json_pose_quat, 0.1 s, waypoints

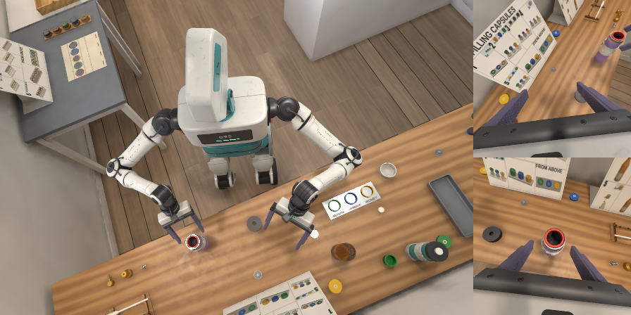R 475 -206 177, 52 20 -83, 38 -92 2, 96. L 510 177 261, 45 -32 -83, -59 -81 0, 128. Base. Camera 584 133 1389, -34 -9 -94, 6 99 -12
{"right": {"position": [0.475, -0.206, 0.177], "rotation": [0.048, -0.939, -0.188, -0.284], "gripper": 0.096}, "left": {"position": [0.510, 0.177, 0.261], "rotation": [0.088, 0.910, -0.297, 0.276], "gripper": 0.128}, "base": [0.000, 0.000, 0.000]}

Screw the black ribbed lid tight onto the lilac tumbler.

{"right": {"position": [0.451, -0.162, 0.217], "rotation": [0.042, -0.921, -0.303, -0.241], "gripper": 0.104}, "left": {"position": [0.574, 0.229, 0.262], "rotation": [0.056, 0.935, -0.181, 0.300]}}
